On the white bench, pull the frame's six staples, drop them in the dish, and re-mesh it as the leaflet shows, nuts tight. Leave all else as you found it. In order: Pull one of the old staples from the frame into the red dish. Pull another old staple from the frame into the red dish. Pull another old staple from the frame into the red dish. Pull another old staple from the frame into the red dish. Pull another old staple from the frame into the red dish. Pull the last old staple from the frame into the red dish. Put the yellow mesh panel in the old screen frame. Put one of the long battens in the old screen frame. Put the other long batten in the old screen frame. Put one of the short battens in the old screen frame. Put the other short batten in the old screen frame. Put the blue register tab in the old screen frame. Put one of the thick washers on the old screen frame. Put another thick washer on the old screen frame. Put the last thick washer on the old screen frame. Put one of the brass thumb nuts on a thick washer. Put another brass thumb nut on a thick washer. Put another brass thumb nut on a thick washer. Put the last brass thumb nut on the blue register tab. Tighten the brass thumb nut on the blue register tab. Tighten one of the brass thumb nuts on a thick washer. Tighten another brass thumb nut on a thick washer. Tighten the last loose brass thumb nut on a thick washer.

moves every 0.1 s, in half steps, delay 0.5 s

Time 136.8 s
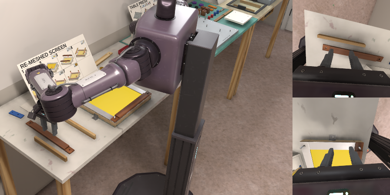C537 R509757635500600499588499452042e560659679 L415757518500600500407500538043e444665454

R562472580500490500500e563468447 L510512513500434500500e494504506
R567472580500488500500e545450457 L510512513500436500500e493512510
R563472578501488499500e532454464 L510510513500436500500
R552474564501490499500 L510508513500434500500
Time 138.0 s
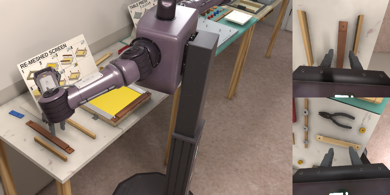C537 R538743681500600499596500471042e601646654 L420764527500600499439499421043e441672460

L503544497
L500554497501498501500
L500556497
L501550496
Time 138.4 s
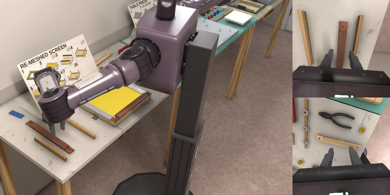C537 R538743681500600499596500471042e601646654 L421764526500600499439500421043e441672460

L501538496
L501520499
hold
hold
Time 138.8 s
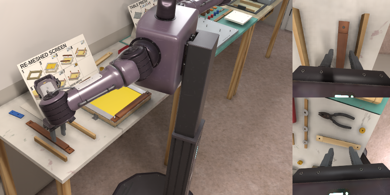C537 R538743681500600499596500471042e601646654 L421776526500600500440500420043e441676462

L501500499500500500460
L501500499501500499460
L501500499501500499460
hold
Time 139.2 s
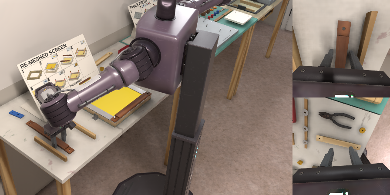C537 R538743681500600499596500471042e601646654 L421781526500600500440500420043e441679463

hold
L501498499500500500471
hold
hold
hold
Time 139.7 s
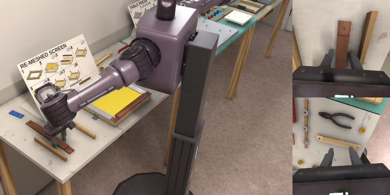C537 R538743681500600499596500471042e601646654 L421781526500600500440500420030e441679463

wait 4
L501500496
hold
L501498496
hold
hold
hold
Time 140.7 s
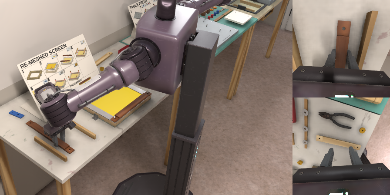C537 R538743681500600499596500471042e601646654 L421781526500600500440500420029e441679463

L501466499
L503432497
L515416487e507462473
L534416474e517458460
L560446461
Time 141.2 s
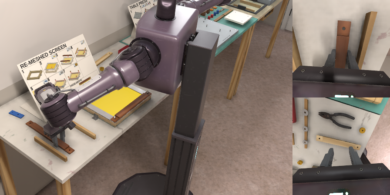C537 R538743681500600499596500471042e601646654 L421781526501600500440500420029e441679463

L577480458500504500500
L572496492500524500500
L560500536500546500500
L545500577500554500500e448516567
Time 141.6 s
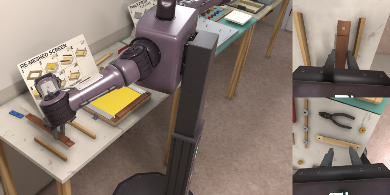C537 R538743681500600499596500471042e601646654 L424764523500600500440500420029e444671456

L532500601500552500500e429502598
L522498609500550500500e426486618
L520498606500550500500e436474625
L518498604500552500500e451472625
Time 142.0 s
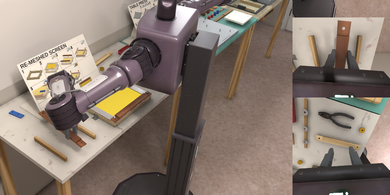C537 R539743680500600499596500471042e601646654 L439762522500600501426500433029e447670453

L518498604501552501500e469484623
L518498604503552500500e483478626
L515498604501552499500e493478619
L514498606500552500500e504490613
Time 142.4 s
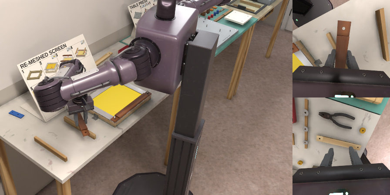C537 R538743681500600499596500471042e601646654 L445762546500600500406500467029e431668478

L517500606501550501500e515498610
L517502606503552500500e524498604
L515504602503552500500
L514506583501544501500
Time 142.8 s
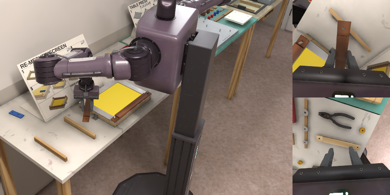C537 R538743681500600499596500471042e601646654 L448762570501600500400501507029e427663506

L511506561501532501500
L506504531503518500500
hold
hold
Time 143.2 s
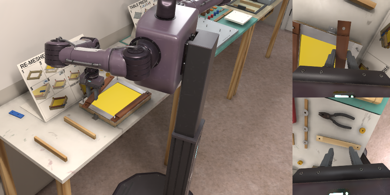C537 R538743681500600499596500471042e601646654 L452763594501600500411501546029e432663529

hold
L490502507
L479504516
L476504516
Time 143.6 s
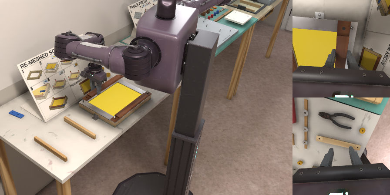C537 R538743681500600499596500471042e601646654 L453764602500600500420500560029e436664537

L480504512
L490504504
L499504499
L500504497
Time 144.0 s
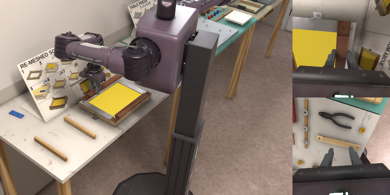C537 R538743681500600499596500471042e601646654 L451765604500600500420500560029e436664538

L501504499
L501502499
L501502499
L500502497500500500500
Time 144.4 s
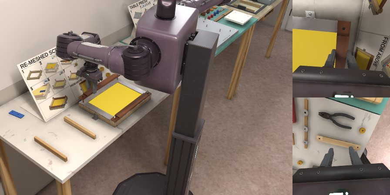C537 R538743681500600499596500471042e601646654 L448766606500600500420500559029e437665540

L501502496500502500500
L501504499
L500510500500500500500
L499520499
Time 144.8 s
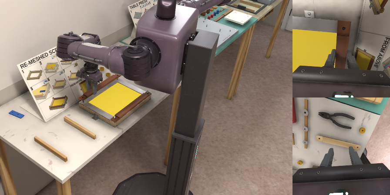C537 R538743681500600499596500471042e601646654 L448767606500600500420500559029e437665540

L499526499
L500516497
L500504497
hold
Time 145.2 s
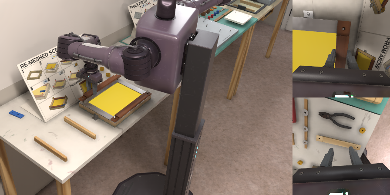C537 R538743681500600499596500471042e601646654 L448769606500600500420501560029e438666541

hold
L501498499500500500513
hold
hold
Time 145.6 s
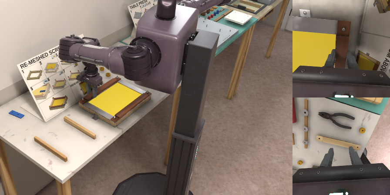C537 R538743681500600499596500471042e601646654 L448773606500600500420501560029e439669541

hold
hold
hold
hold
L500500497
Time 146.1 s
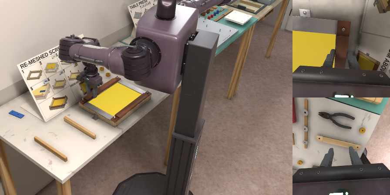C537 R538743681500600499596500471042e601646654 L448773606501600500420501560042e439669541

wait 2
L503492497
L503466497
L497442492e489460492
L488438463500504500500
L482446432500508500500
L476460410500510500500
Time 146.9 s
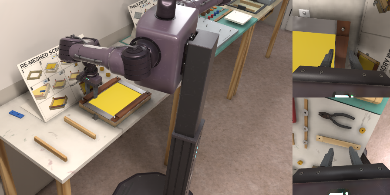C537 R538743681500600499596500471042e601646654 L447773606500600500420501560042e439668541

L472472400500512500500
L472478400500512500500
R500502497501496501500 L473478401500512500500e483472411
R493516499500472500500 L472478400500512500500e490472407
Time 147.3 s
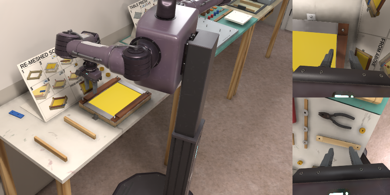C537 R538743681500600499596500471042e601646654 L446761601500600500421500561042e433659533

R483530497501448499500 L472478400499512499500e498474408
R477536497501436501500 L472478400499512499500
R476536496500434500500 L472476400500512500500
R479536496500436500500 L473478398500512500500
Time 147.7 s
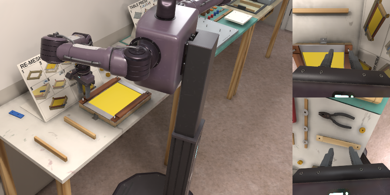C537 R538743681500600499596500472042e601646654 L439755580500600500427500568042e427653511

R477536495501436501500e468510530 L472476400500512500500
R479538496501436501500e471516527 L472478400499512499500
R477536497501436501500 L473478404499512499500
R479534496500438500500 L479482421500510500500
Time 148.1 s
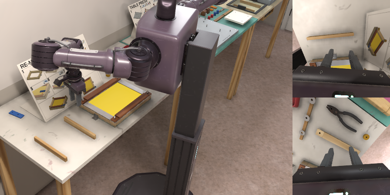C537 R534750681500600499599500511042e595647660 L433750558500600500434500575042e428648488

R482530496500444500500 L484486439499508501500
R490518499500466500500 L493494468e513494481
R499506499 L498498490
R501500499501498501500
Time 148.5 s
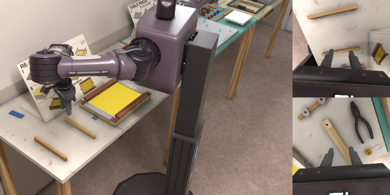C537 R529759680500600500582500557042e588649666 L426745536501600500441500581042e436646467

R501498499501500501500
R501500499
R500520497
R499542496
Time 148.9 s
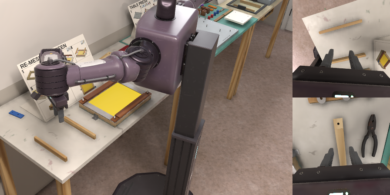C537 R525764680501600499559500581042e584650669 L423743526500600500445500584042e440645460

R500552497
R500554497
R500548497
R501536499
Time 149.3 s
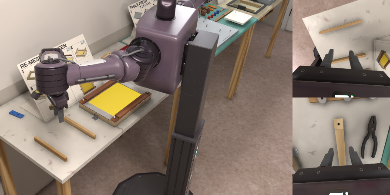C537 R525765680500600500559500581042e583651670 L423743526500600500445500583042e440645460

R503518497
hold
R501498499
R501498499501500501460
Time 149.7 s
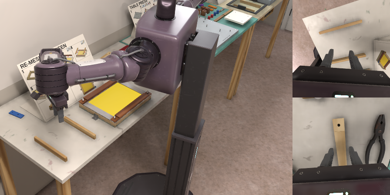C537 R525777679500600500559500581042e576654674 L423743526500600499445500583042e440645460

R501500499500500500460
R501500499500500500460
hold
R503498497500500500467
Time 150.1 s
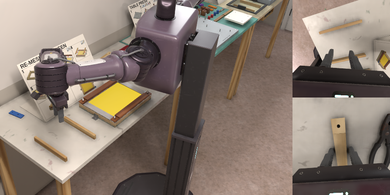C537 R525781679500600500559500581042e575655675 L423743526500600500445500583042e440645460

hold
hold
hold
hold
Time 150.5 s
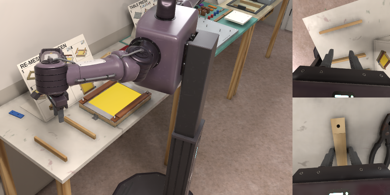C537 R525781680500600500559500581030e575655675 L423743526500600500445500583042e440645460

hold
R500468497
R499436496
R491416486e541484478
R481416471
R463442447
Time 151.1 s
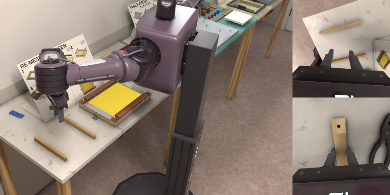C537 R525781680500600500559500581029e575655675 L423743526500600499445500583042e440645460

R445476427
R435492417
R435498414
R438500414
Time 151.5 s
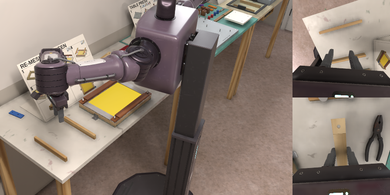C537 R523765677499600500559500581029e583651670 L424743526500600499445500583042e440645460

R441498414
R440498416
R438498414e387536515
R437498416500502500500
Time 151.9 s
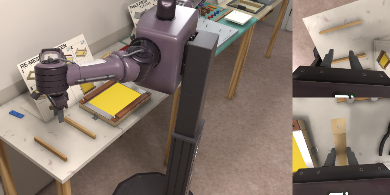C537 R509762660500600500559500581029e572656676 L423743526500600499445501583042e440645460

R438498417
R441500414
R440498416e372512473
R440498416e365486463
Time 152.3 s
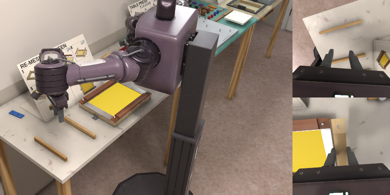C537 R495762641500600500559500581029e551664681 L423743526500600500445500583042e440645460

R438498417e371474452
R438498417e380476439
R438500417e395482433
R441504417e412496430
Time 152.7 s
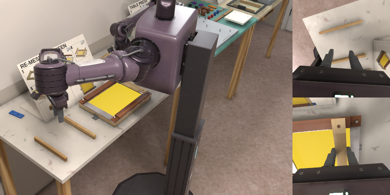C537 R481762622500600500559500580029e524670677 L423743526500600499445500583042e440645460

R443506421
R453506434
R466506452
R484504476
